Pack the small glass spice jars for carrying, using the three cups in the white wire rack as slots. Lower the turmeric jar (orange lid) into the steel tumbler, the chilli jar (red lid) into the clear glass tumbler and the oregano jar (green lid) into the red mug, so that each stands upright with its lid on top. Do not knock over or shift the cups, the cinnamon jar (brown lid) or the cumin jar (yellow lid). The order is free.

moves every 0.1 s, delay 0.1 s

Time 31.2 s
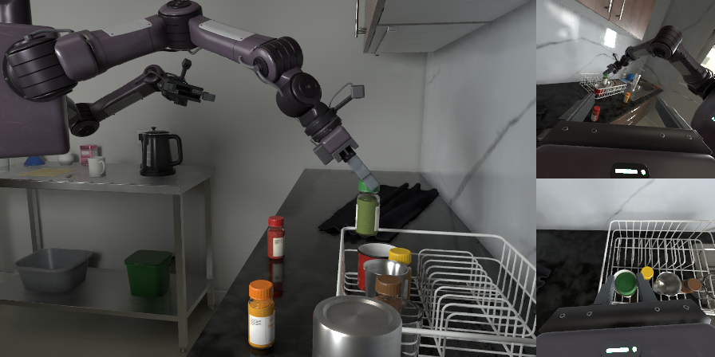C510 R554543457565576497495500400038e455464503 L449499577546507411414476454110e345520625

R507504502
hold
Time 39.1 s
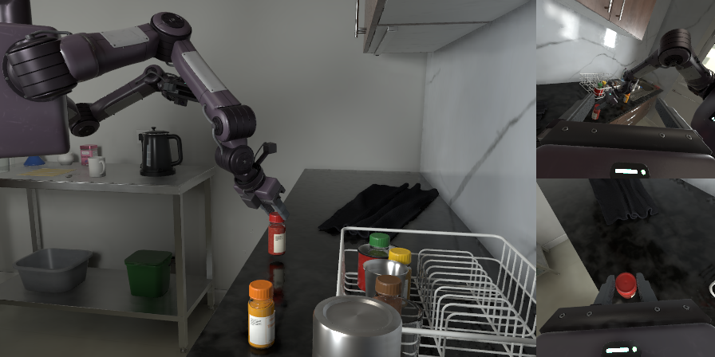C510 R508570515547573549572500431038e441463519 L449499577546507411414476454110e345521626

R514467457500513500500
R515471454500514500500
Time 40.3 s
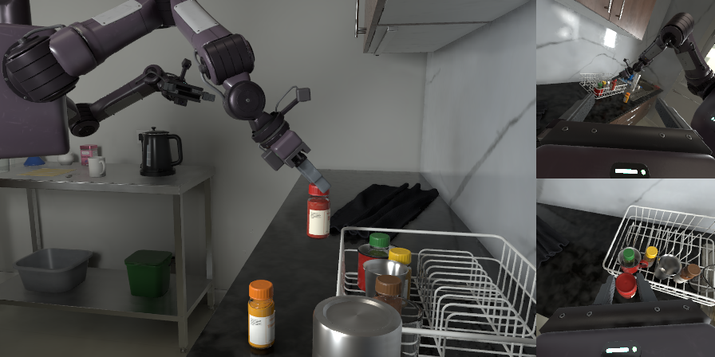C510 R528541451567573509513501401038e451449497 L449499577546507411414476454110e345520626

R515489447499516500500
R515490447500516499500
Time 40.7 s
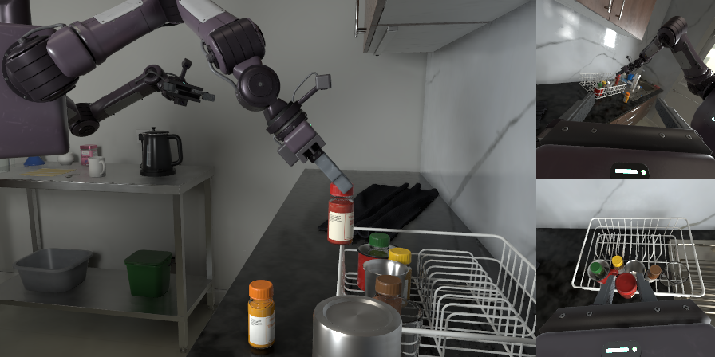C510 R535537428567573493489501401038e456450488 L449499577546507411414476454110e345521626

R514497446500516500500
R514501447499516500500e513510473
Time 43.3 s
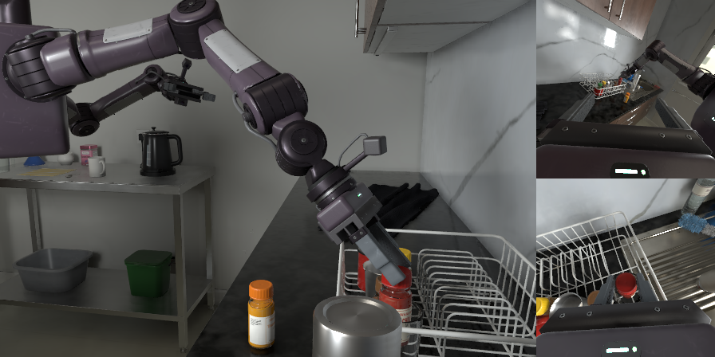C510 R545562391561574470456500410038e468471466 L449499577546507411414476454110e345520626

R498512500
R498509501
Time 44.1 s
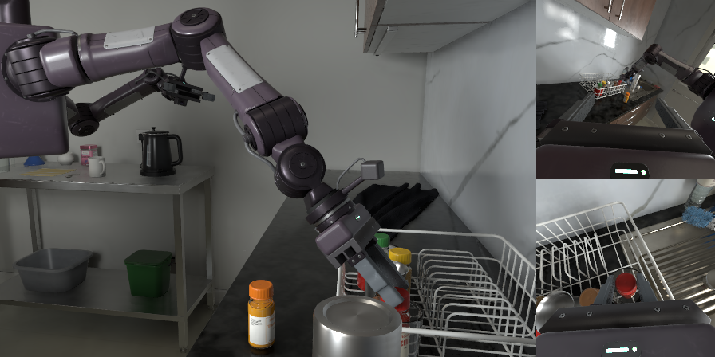C510 R545568391561573470456500410051e468474465 L449499577546507411414476454110e345520626

hold
hold
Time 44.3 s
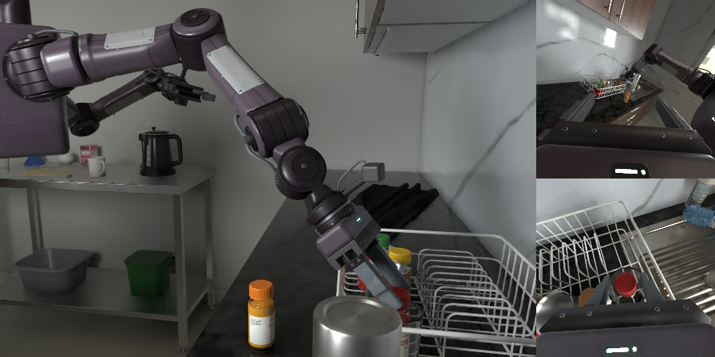C510 R545568391561573470456500410052e468474465 L449499577546507411414476454110e345520626

hold
hold
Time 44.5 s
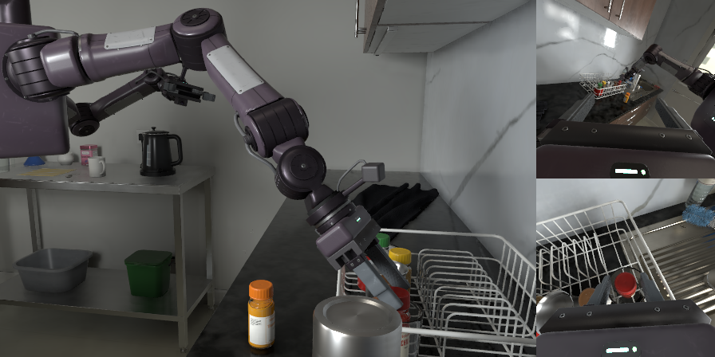C510 R545568391561573470456500410052e468474465 L449499577546507411414476454110e345520626

hold
R498489500
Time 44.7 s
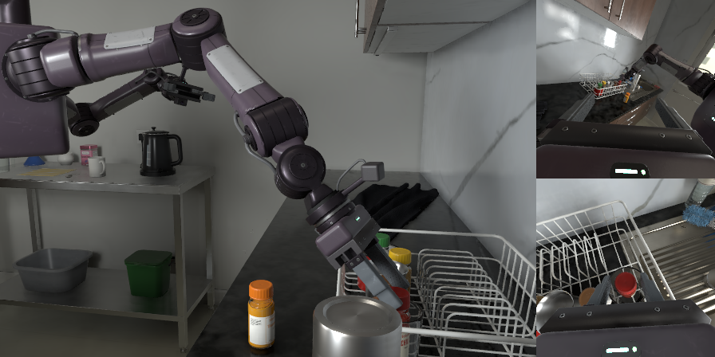C510 R545568391561573470456500410052e468474465 L449499577546507411414476454110e345520626

R495478501500500500522
R483474509500499500500e494477513
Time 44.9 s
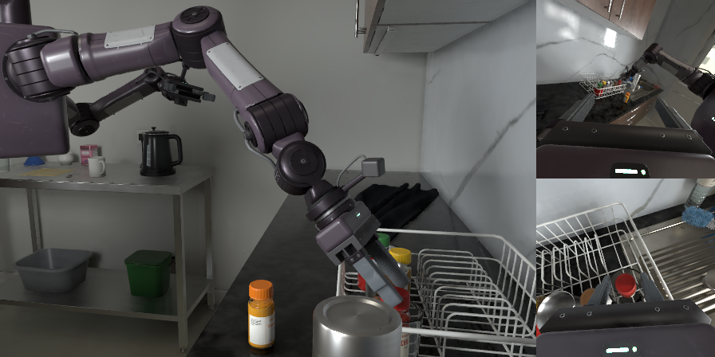C510 R544563391561573470456500410052e468471466 L449499576546507411414476454110e345520626

R468476517
R458480522500498500500
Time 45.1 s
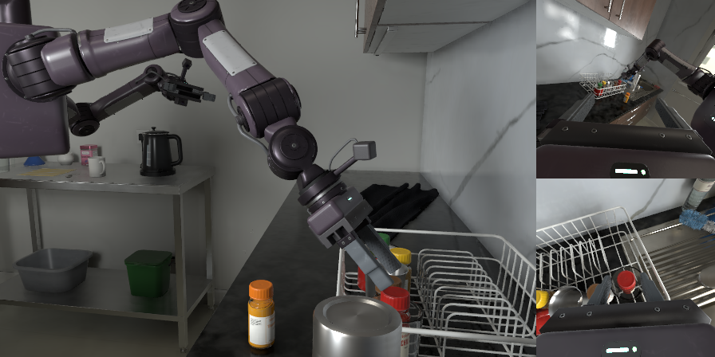C510 R538558395561574470456500410052e466465471 L449499576546507411414476454110e345520626

R454486524500497500500
R452492525
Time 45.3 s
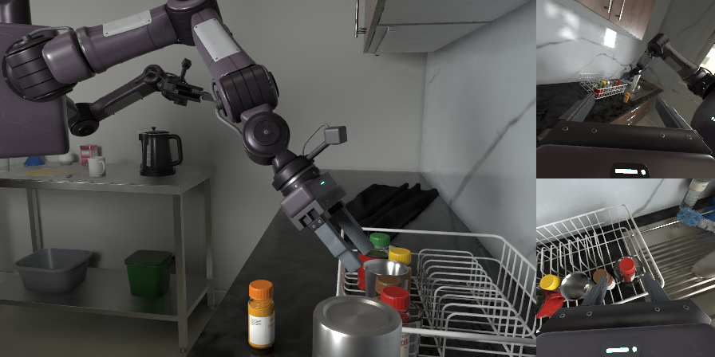C510 R528555400562573472458500409074e463460478 L448499577546507411414476454110e345520626

R452495525501498501500
R452498525501497501500e487486521
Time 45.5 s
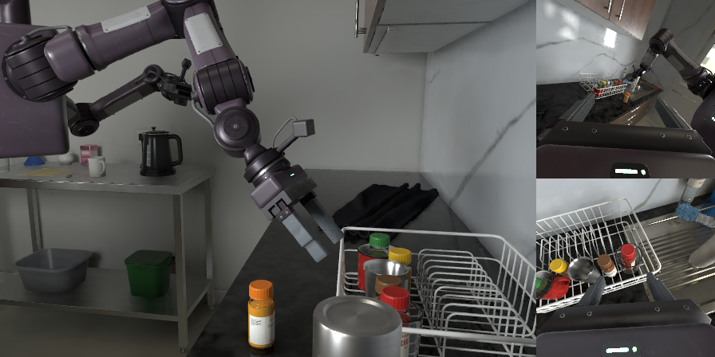C510 R518554406562574473459500409074e461457484 L449499577546507411414476454110e345520625

R452501525e487488519
R454507524500498501500
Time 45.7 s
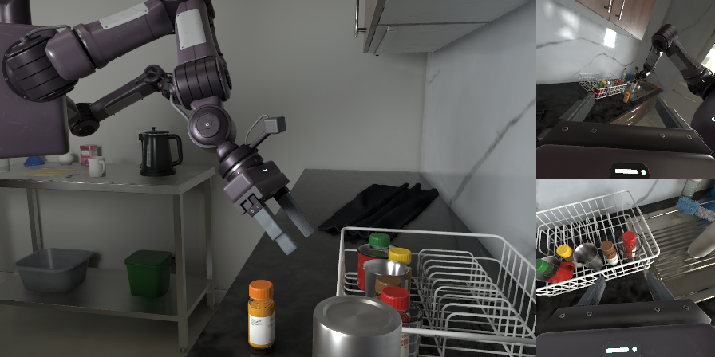C510 R508554412562574474461500408074e458454488 L449499577546507411414476454110e345520626

R458511522500497501500
R470513516
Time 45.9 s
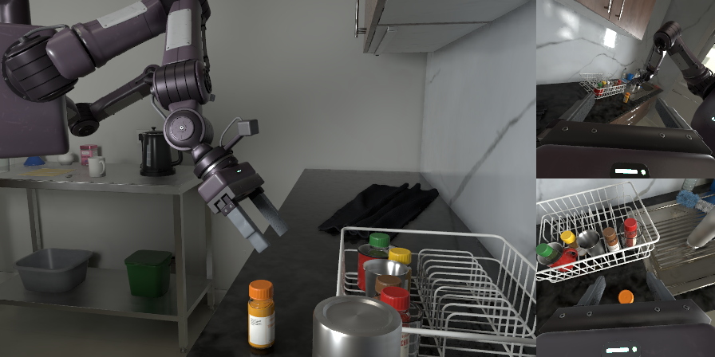C510 R499556417562574475463500407074e456454491 L448499577546507411414476454110e345520626

R482513509
R491509504
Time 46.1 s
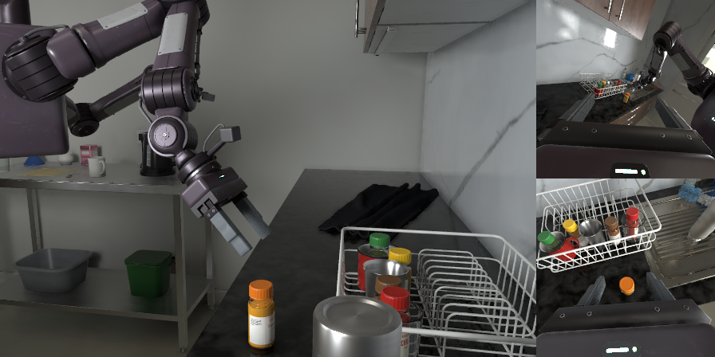C510 R495559419562574475463500407074e457454491 L448499577546507411414476454110e345520626

hold
hold
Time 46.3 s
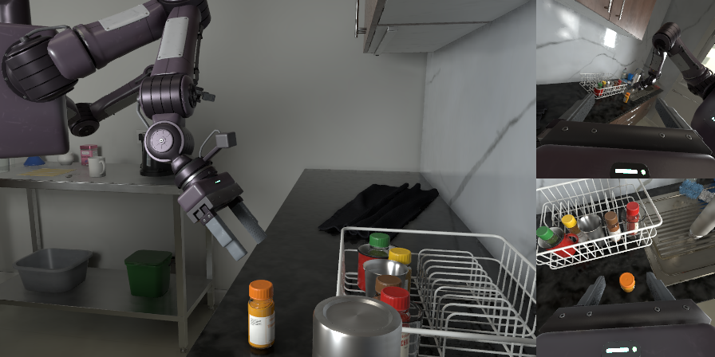C510 R494560420562574475463500407074e457455492 L449499577546507411414476454110e345520626

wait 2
R499499499
R500499499
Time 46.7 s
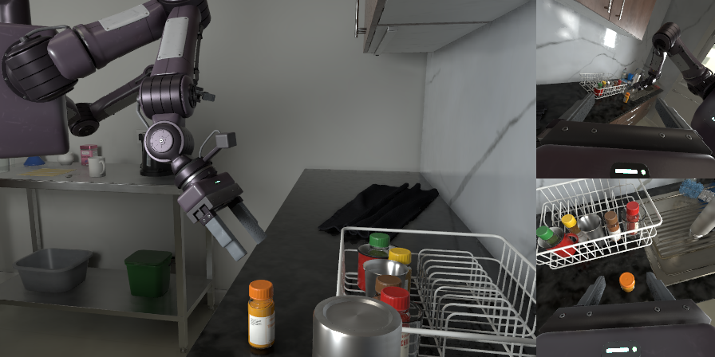C510 R494560420562574475463500407074e457455492 L448499577546507411414476454110e345520626

hold
hold
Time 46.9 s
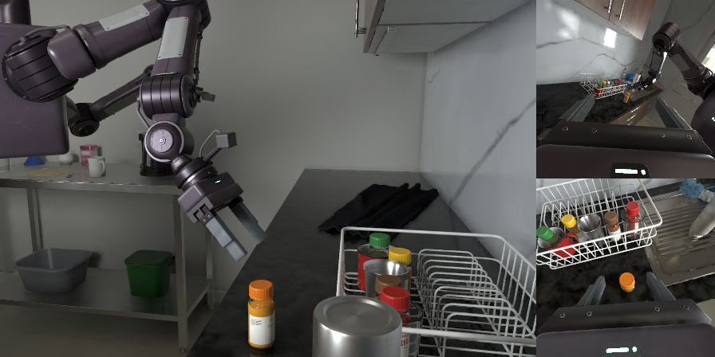C510 R494560420562574475463500407074e457455492 L449499577546507411414476454110e345520626

hold
R503510498
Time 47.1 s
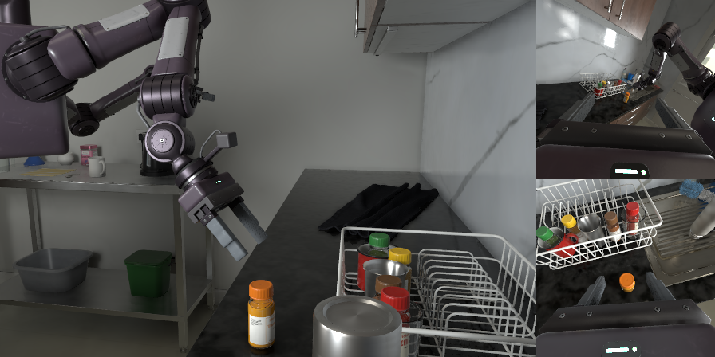C510 R494560420562575475463500407074e457455492 L449499577546507411414476454110e345520626

R508520496
R509526495
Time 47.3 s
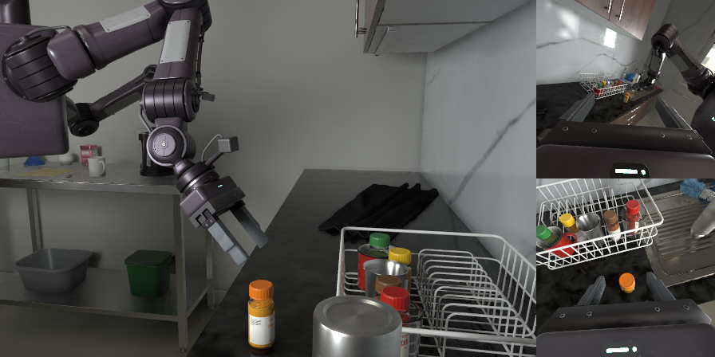C510 R496565419562574475463500407074e459459490 L448499577546507411414476454110e345520626

R508527496
R505523498e508514492
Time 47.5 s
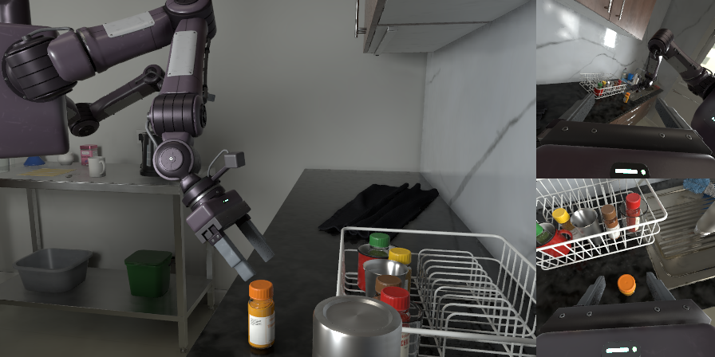C510 R498571418562575475463500407074e462463489 L449499577546507411414476454110e345520626

R502515499
R499507499
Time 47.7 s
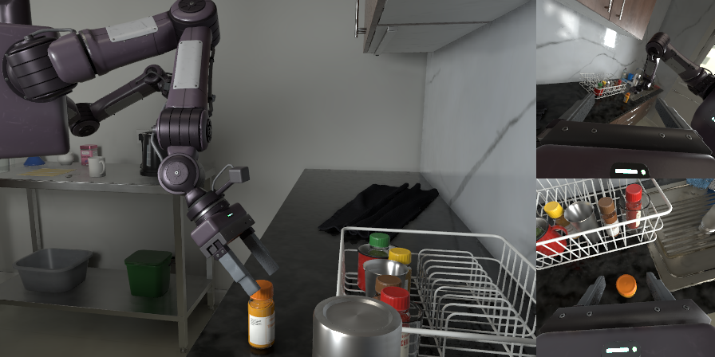C510 R499575418562575476463500407074e463465487 L449499577546507411414476454110e345521626

hold
hold
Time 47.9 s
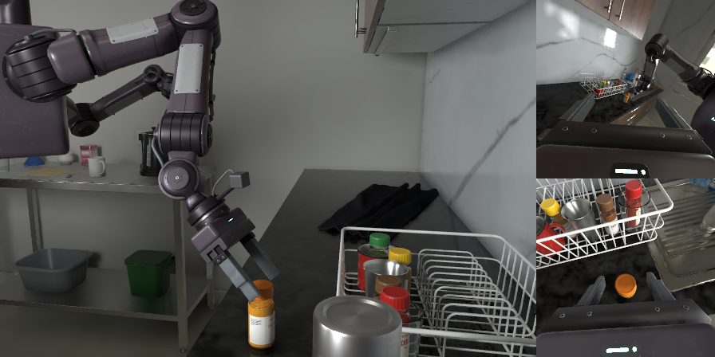C510 R499575418562574475463500407074e463466486 L449499577546507411414476454110e345521626

R499499500500500500460
R499499500500500500460
R499499500500500500460
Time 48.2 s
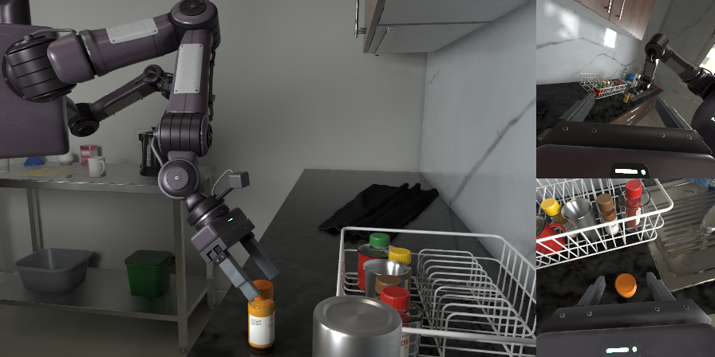C510 R499575418562575475463500407074e463466487 L449499577546507411414476454110e345521626

hold
R498499500500500500461
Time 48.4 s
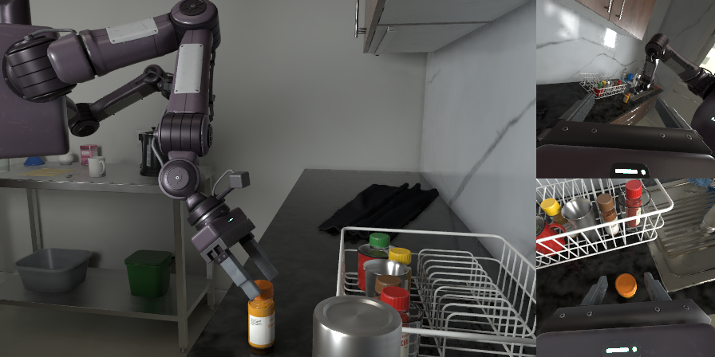C510 R499575418562575475463500407052e463466487 L449499577546507411414476454110e345521626

hold
hold
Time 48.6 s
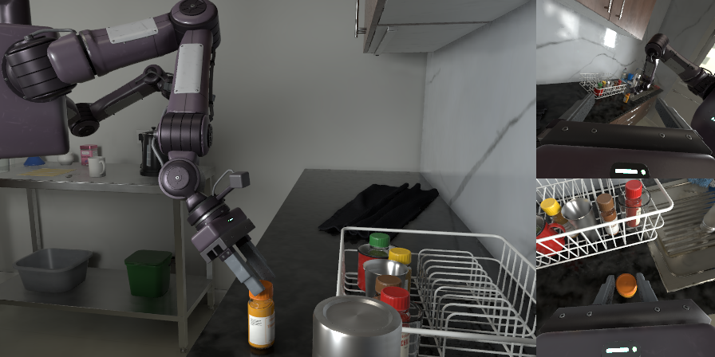C510 R499575418562575475463500407039e463466487 L449499577546507411414476454110e345521626

hold
hold
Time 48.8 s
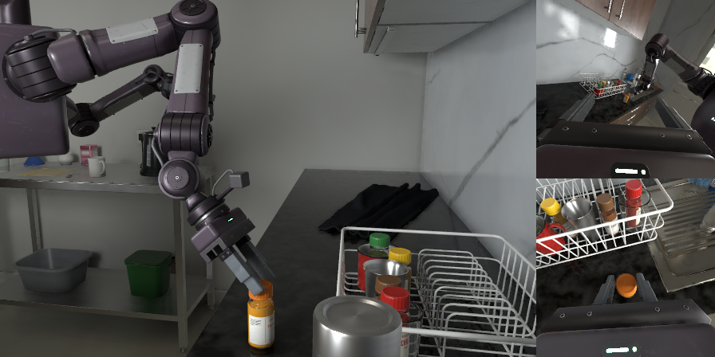C510 R499575418562575475463500407038e463466487 L449499577546507411414476454110e345521626

hold
R500488500
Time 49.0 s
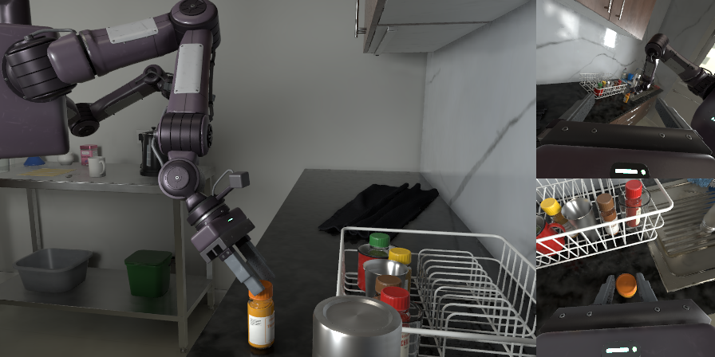C510 R499575418562575475463500407038e463466487 L449499577546507411414476454110e345521626

R501476500
R505463501500499499500
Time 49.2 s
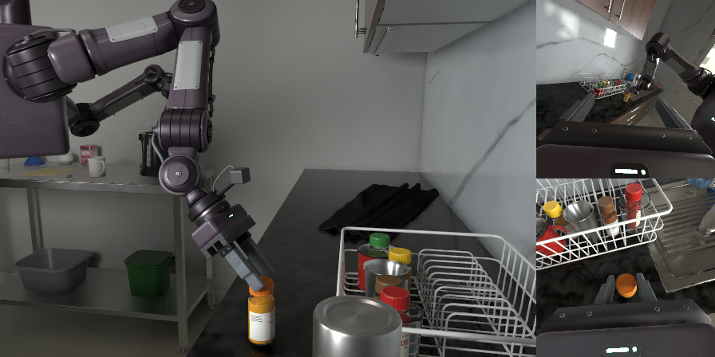C510 R500571418562575475463500407038e462462488 L449499577546507411414476454110e345521626

R510455502500498499500
R517453503500497500500
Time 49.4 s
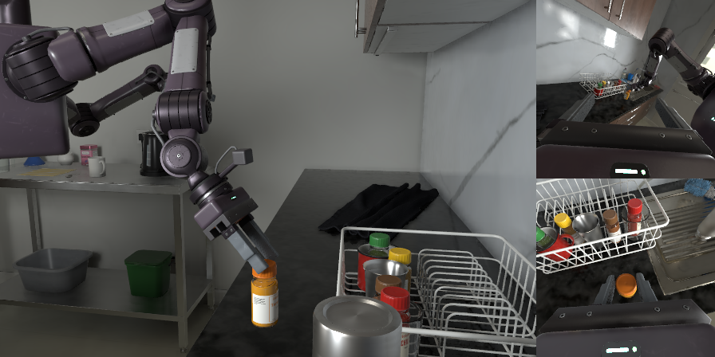C510 R502561418562574476465500407038e458457491 L449499577546507411414476454110e345521626

R524455504500497500500e483475508
R531459505500497500500
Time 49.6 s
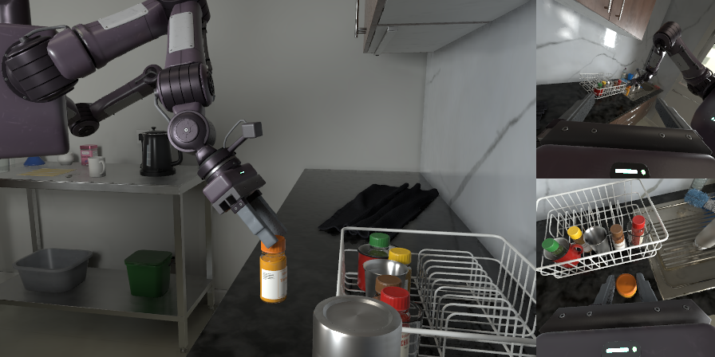C510 R507551419563575478467500406038e455451492 L448499577546507411414476454110e345521626

R536465505500498499500
R541471506500498499500
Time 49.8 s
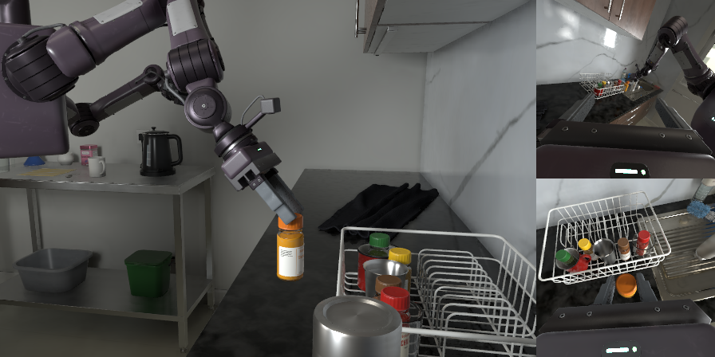C510 R515544420563575479468500405038e452449493 L448499577546507411414476454110e345520626

R544476507500497500500
R546483508500497500500
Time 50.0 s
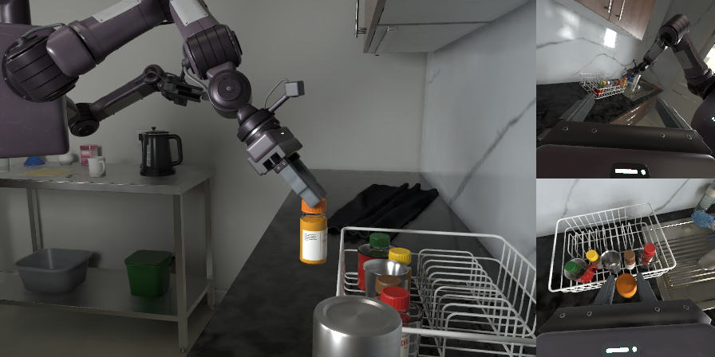C510 R526538422563575480470500404038e452448493 L449499577546507411414476454110e345520626

R547490508500497499500
R546497507500497499500
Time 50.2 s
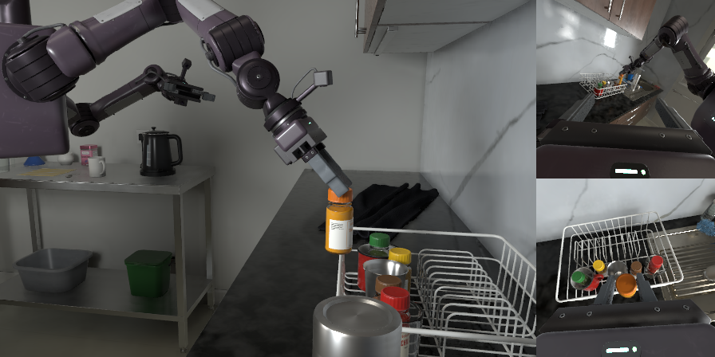C510 R536536423564575482473500404038e454450491 L449499577546507411414476454110e345520626

R542502507e514513486
R530507505500498499500e511512488
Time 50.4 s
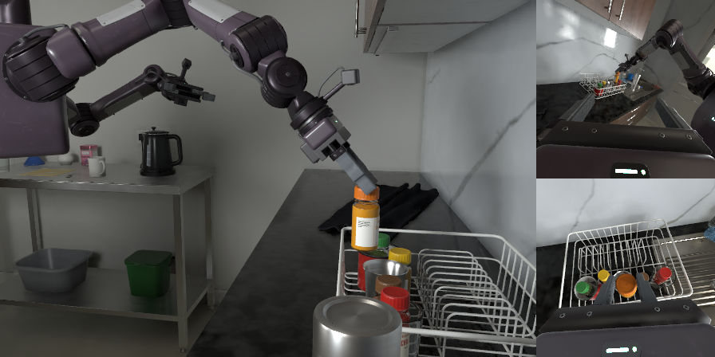C510 R546537424564575483474500403038e457453488 L449499577546507411414476454110e345520625

R517508503
R506505502
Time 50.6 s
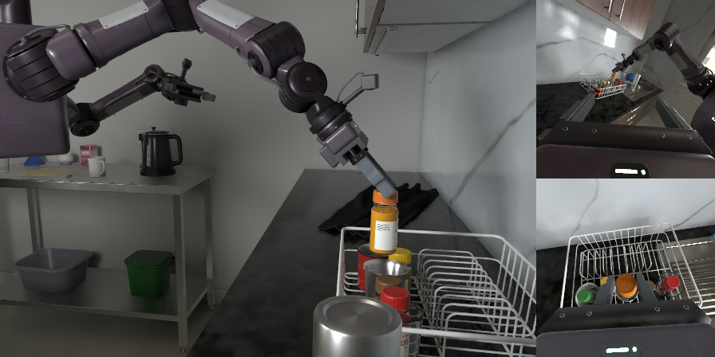C510 R551539425565575484475500403038e459455486 L449499577546507411414476454110e345521626

R500500501
hold
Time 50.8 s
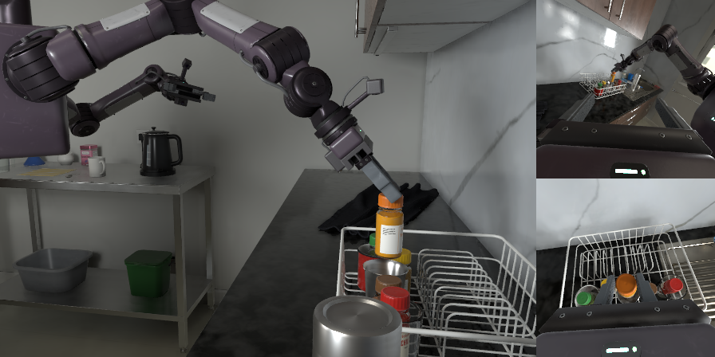C510 R552540425565574484475500403038e459456486 L449499577546507411414476454110e345521626

hold
hold
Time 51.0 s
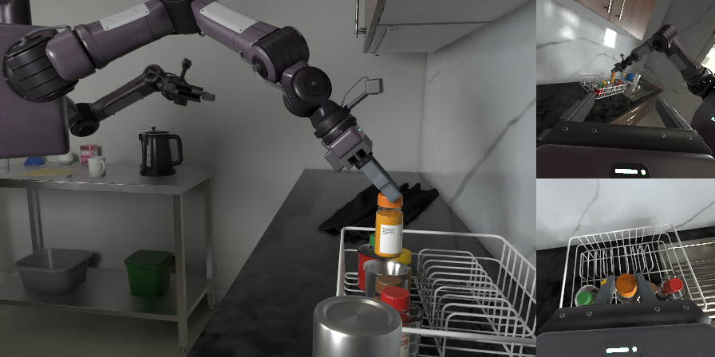C510 R551540425565574484475500403038e459455485 L449499577546507411414476454110e345521626

hold
R499510501
R499522501
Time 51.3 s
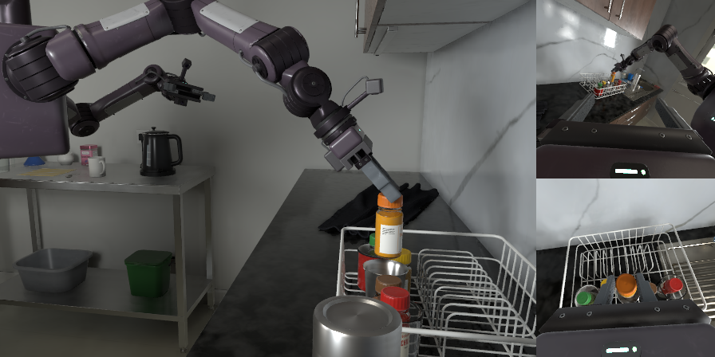C510 R552540425565574484475500403038e460457485 L449499577546507411414476454110e345521626

R499530501
R499533501
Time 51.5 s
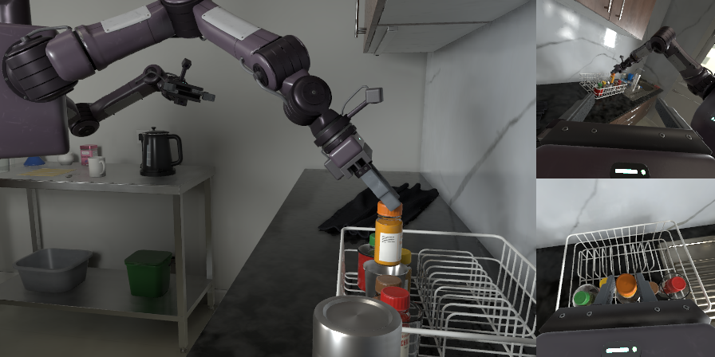C510 R552547425565574484475500403038e462460485 L449499577546507411414476454110e345521626

R498533500
R497532500
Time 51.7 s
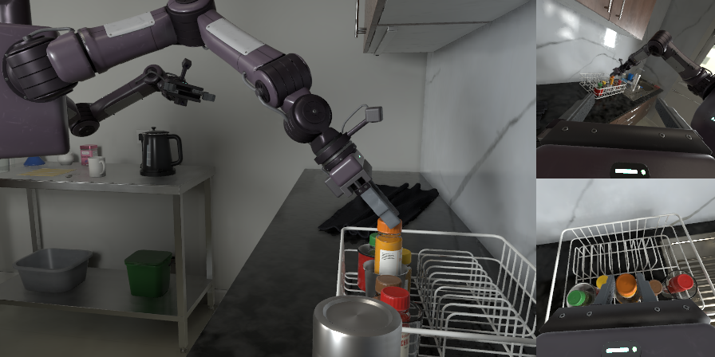C510 R552555425565574484475500403038e464465484 L449499577546507411414476454110e345521626

R497527501
R498520500
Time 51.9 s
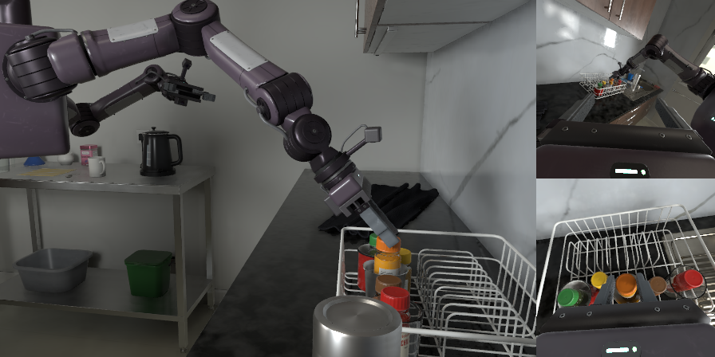C510 R552562425565574484475500403038e465469484 L449499577546507411414476454110e345521626

R498514500
R498510501
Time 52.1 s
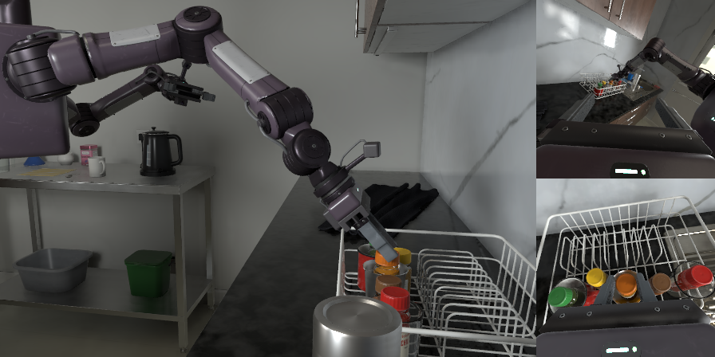C510 R552566425565574484475500403038e466472483 L449499577546507411414476454110e345521626

R498505501
R498501500500500500510
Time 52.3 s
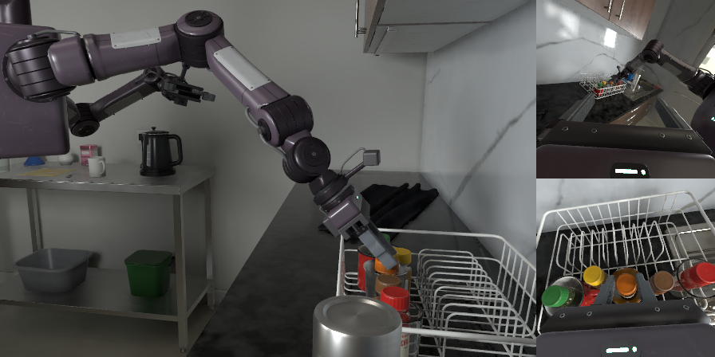C510 R552568425565574484475500403038e466473483 L449499577546507411414476454110e345521626

R498500500500500500505
hold
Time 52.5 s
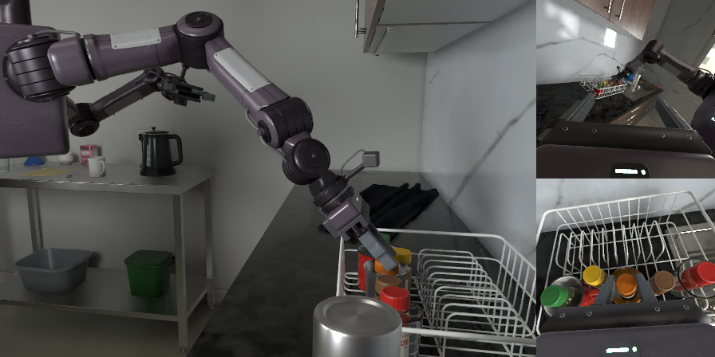C510 R552568425565574484476500403038e466473483 L448499577546507411414476454110e345521626

hold
hold
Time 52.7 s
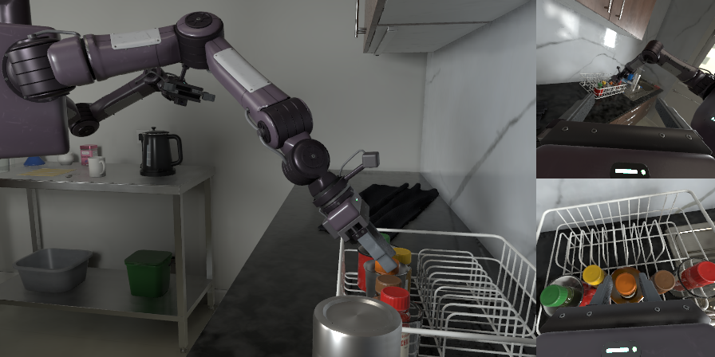C510 R552569425565574484475500403048e466473483 L449499577546507411414476454110e345521626

hold
hold
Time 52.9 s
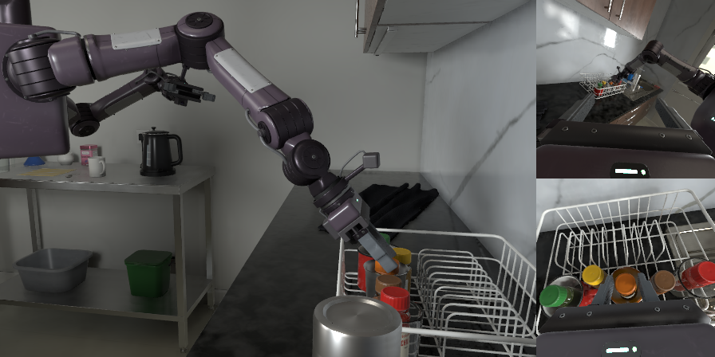C510 R552569425565574484475500403043e466473483 L449499577546507411414476454110e345521626

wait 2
R499499500
R499497500
R498488500
